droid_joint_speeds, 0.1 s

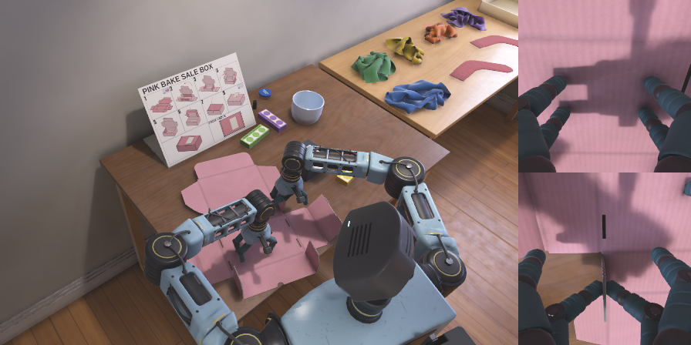R joints 94 28 -98 81 94 -84 -35, 532 -114 70, 1 0 -100, 3 100 0, 105, tips 18 -66 131, 19 54 133, -19 7 127, -19 -8 127. L joints 91 22 -102 97 89 -78 -16, 440 36 17, 0 0 -100, 2 100 0, 75, tips 18 46 131, 19 -45 131, -19 -46 131, -19 46 131. Torso joints 595. Base. Camera -149 364 1093, 60 -32 -73, -41 -91 7

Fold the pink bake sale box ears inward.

[0.00, 0.16, 0.00, 0.43, -0.05, 0.02, 0.27, 0.07, 0.000, 0.000, 0.000, 0.000, 0.000, 0.000, 0.000, 0.000, 0.000, 0.000, 0.000, 0.000, 0.00, 0.00, 0.00, 0.01, 0.00, 0.00, 0.00, 0.27, 0.000, 0.000, 0.000, 0.000, 0.000, 0.000, 0.000, 0.000, 0.000, 0.000, 0.015, -0.008, 0.000, 0.000, 0.000, 0.00]
